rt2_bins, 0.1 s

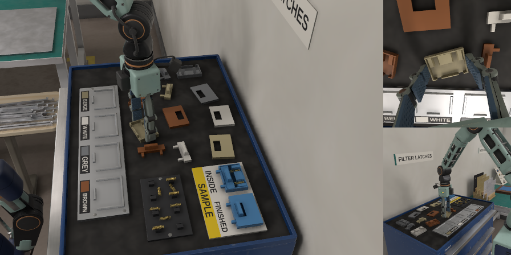R 495 -56 25, 0 0 -100, 30 -95 0, 71. Camera 454 -837 716, 15 73 -67, 98 -18 2

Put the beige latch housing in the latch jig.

0 128 128 133 128 128 128 128
